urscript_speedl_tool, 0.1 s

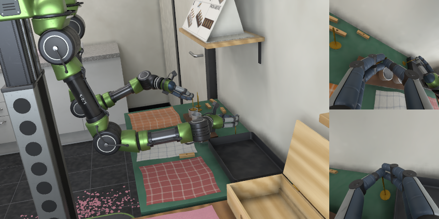R 239 596 1324, 87 18 45, 46 0 -89, 0, tips 0 -6 144, 12 3 146, -12 3 146. L 68 558 1554, 86 49 -9, 20 -50 -84, 0, tips 0 6 145, 12 -7 146, -12 -5 145. Base. Camera 695, -4 37 93, 100 10 0

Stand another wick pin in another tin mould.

speedl(in_tool([0.000, 0.000, 0.000, 0.00, 0.00, 0.00]), a=5) # right
rq_move(254) # right
set_thumb([0.000, 0.000, 0.000]) # right
set_index([0.000, 0.000, 0.000]) # right
set_middle([0.000, 0.000, 0.000]) # right
speedl(in_tool([-0.033, -0.027, 0.026, 0.00, 0.00, 0.00]), a=5) # left
rq_move(255) # left
set_thumb([0.000, 0.000, 0.000]) # left
set_index([0.000, 0.000, 0.000]) # left
set_middle([0.000, 0.000, 0.000]) # left
set_base([0.000, 0.000, 0.00])
